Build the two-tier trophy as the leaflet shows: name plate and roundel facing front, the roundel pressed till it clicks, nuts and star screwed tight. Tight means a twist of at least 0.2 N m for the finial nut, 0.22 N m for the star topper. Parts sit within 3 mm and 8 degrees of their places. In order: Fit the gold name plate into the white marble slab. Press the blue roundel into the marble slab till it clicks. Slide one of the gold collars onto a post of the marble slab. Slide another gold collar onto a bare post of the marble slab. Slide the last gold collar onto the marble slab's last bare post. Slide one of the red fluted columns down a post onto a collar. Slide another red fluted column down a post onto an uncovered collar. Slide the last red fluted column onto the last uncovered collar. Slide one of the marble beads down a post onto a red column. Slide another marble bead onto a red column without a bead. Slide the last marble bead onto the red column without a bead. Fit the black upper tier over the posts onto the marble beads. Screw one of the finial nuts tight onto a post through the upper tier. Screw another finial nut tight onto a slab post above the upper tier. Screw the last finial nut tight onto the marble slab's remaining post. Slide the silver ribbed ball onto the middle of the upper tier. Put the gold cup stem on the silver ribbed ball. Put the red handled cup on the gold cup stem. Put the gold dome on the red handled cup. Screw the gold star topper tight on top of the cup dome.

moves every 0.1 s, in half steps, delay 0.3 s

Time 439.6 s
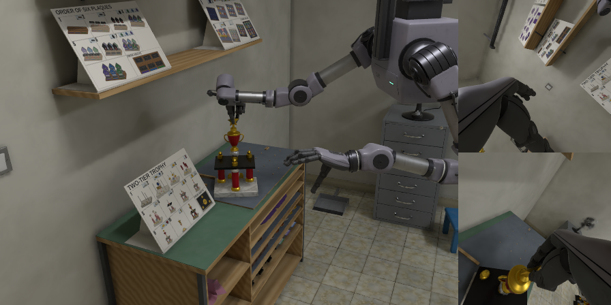C522 R494649715499600500543500590001t510536623i521550625m505555625r488543555l472540551e564608671 L545633531425565493565574483096t515512623i526395624m505394625r484394622l460398603e675636534

R497498495498520502500t515537480i499484492m500479488
R497498495498538502500
R497498495498532502500
hold
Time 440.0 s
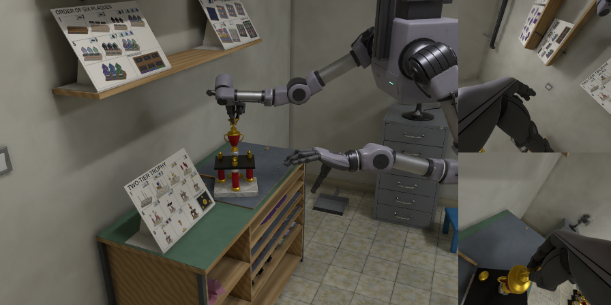C522 R494649715499600500549500587001t510536623i521550625m505555625r488543555l472540551e561604671 L545633531425565493566573483096t515512623i526395624m505394625r484394622l460398603e675636534

Rt516538479
hold
R495498495498498500500t513529487i499488494m500483491
R495498497500486502500t505511497i500496498m500494497
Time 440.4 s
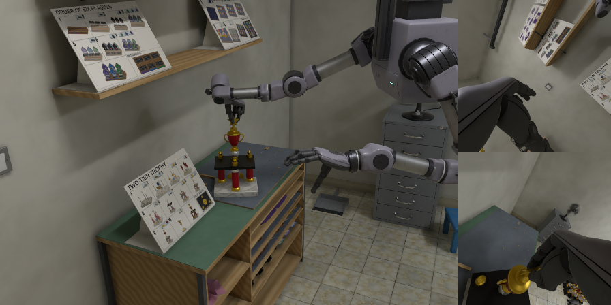C522 R495649715499600500560500580002t510536624i521550625m505555625r488543555l472540551e558598671 L545633531425565493566573483096t515512623i526395624m505394625r484394622l460398603e675636534

R495498497500472502500t499500500i500501500m500500501
R497498495498466502500t500499500m500501500
R497494497498466500500
R498476498498476500500t501499499i500499499m500500499
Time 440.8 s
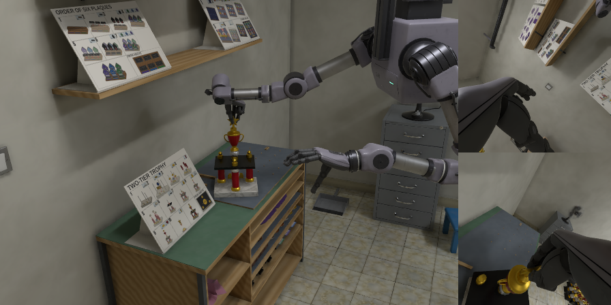C522 R494649715499600501552500586004t510535624i521552625m505556625r488543555l472540551e560603671 L545633531425565493566573482096t515512623i526395624m505394625r484394622l460398603e675636534

R498454498500488500500t500498500i500499499m500501499
R498430500t501495500i500505499m500504499r500499502l500499501
R498422500t503493501i501512500m500508500r500499505l500499504
R500434502t504491500i501515500m500510500r500498508l500499504
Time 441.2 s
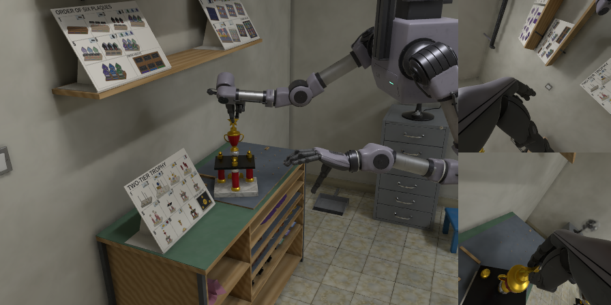C522 R494646715499600500537501593007t510534623i521553625m505559626r488543555l472540551e564608671 L545633531425565493566573482096t515512623i526395624m505394625r484394622l460398603e675636534

R500454500t503490501i501514501m500510500r500498507l500499505
R502476500t502489501i501512501m500511500r500499505l500499504
Rt501489500i501511500m500511500r500500503l500499504
R500500500t501489500i501511500m500511500r500500502
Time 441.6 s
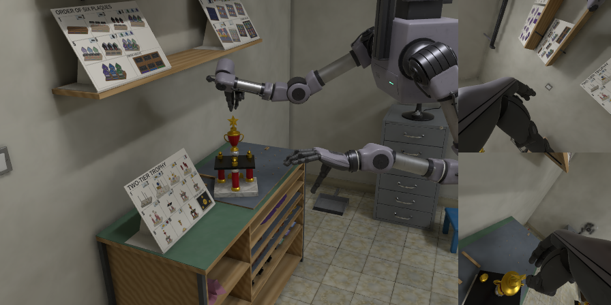C522 R494632715499600500536501593025t513526624i522565625m505567625r489541562l473539555e562605672 L545633531425565493565574482096t515512623i526395624m505394625r484394622l460398603e675636534

Rt500491500i501510500m500509500
hold
Rt500498500
hold
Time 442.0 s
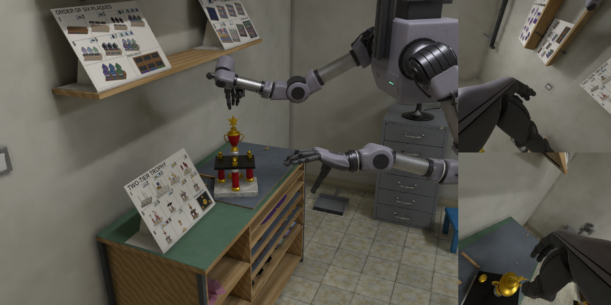C522 R494630715499600500536501593055t515512625i524581626m505582625r489540566l473538559e561604672 L545633531425565493566573482096t515512623i526395624m505394625r484394622l460398603e675636534

hold
hold
hold
hold
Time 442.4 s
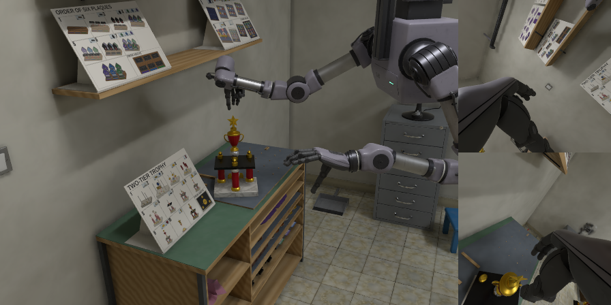C522 R494630715499600500536501593060t515510625i524584626m505584625r489540566l473538559e561604672 L545633531425565493566574482096t515512623i526395624m505394625r484394622l460398603e675636534

hold
hold
hold
hold
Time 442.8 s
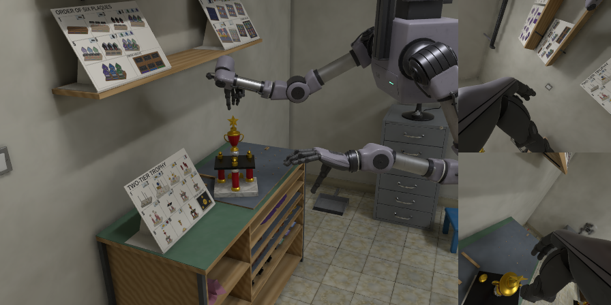C522 R494630715499600500536501593060t515510625i524584626m505584625r489540566l473538559e561604672 L545633531425565493566574482096t515512623i526395624m505394625r484394622l460398603e675636534

done
